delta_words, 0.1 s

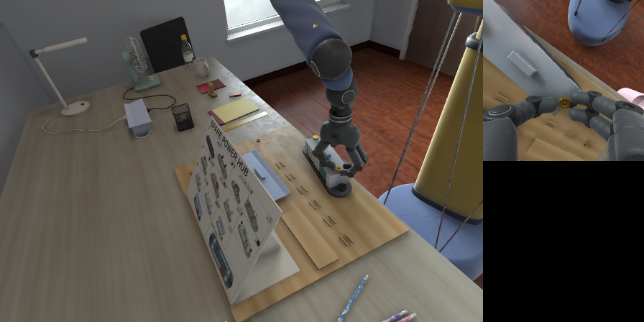R 219 625 641, 5 100 -4, 81 -6 -58, 17, tips 0 -21 159, 15 19 160, -15 19 160. Camera 707, -9 65 76, 99 13 0

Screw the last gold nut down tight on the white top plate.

R near 1 ccw 25 close 1t500499499m500500500
